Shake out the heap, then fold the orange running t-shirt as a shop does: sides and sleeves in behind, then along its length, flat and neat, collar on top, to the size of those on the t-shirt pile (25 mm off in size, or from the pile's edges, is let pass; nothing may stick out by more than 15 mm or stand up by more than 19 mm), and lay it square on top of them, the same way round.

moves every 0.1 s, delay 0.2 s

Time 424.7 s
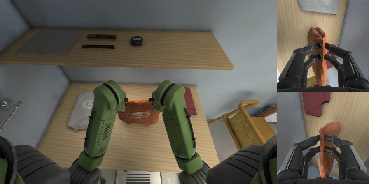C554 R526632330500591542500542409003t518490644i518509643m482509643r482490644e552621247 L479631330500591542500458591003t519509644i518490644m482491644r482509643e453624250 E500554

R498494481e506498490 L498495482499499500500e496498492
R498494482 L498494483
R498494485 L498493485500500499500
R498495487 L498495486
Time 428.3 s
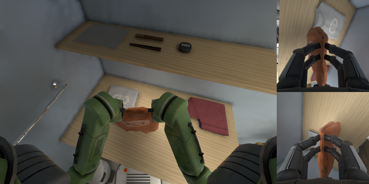C554 R524629318500591542500542409003t519490644i518509643m482509643r482490644e556619241 L477628318500591542499458591003t518509644i518490644m482491644r482509643e448623242 E500554

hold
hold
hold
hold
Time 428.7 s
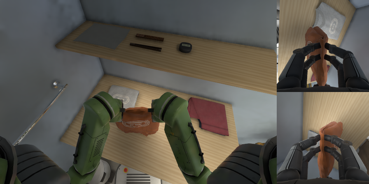C554 R524628318500591542500542409003t519490644i518509643m482509643r482490644e557619241 L477628318500591542499458591003t518509644i518490644m482491644r482509643e449623242 E500554

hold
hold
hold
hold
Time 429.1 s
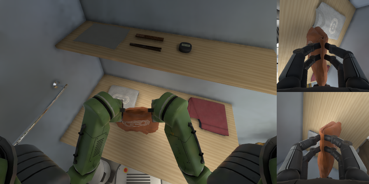C554 R524628318500591542500542409003t519490644i518509643m482509643r482490644e556619241 L477628318500591542499458591003t518509644i518490644m482491644r482509643e448623242 E500554

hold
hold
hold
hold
